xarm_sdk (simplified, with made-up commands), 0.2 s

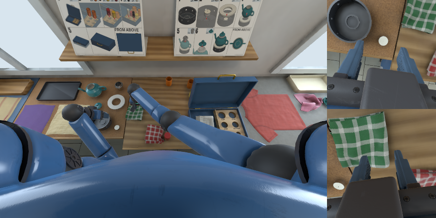R 510 183 101, 0 4 -100, 0 -100 -4, 44. L 382 381 230, 34 0 -94, 0 -100 0, 61. Base. Head 0 63. Camera 94 0 891, 45 0 -89, 0 -100 0
right.set_servo_cartesian([510.1, 182.6, 101.3, -177.9, -0.1, 0.3])
right.set_gripper_position(402)
left.set_servo_cartesian([381.7, 380.8, 230.4, 179.8, -19.9, 0.2])
left.set_gripper_position(549)
base.move(0.0, 0.0, 0.0)
head.move(0.1, 63.0)

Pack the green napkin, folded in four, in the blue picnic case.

right.set_servo_cartesian([510.0, 182.8, 101.3, -177.9, -0.1, 0.3])
left.set_servo_cartesian([381.4, 380.5, 230.4, 179.8, -19.9, 0.2])
